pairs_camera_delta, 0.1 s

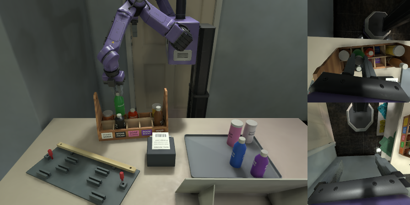R -128 -462 1278, 1 87 49, 13 48 -87, 94. L -181 -50 962, 6 69 72, 99 6 -14, 24. Base. Camera 640, -1 -87 -49

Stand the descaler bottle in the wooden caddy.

R: position x=+0 y=+0 z=+0 | L: position x=+0 y=+3 z=+2 grip=-10
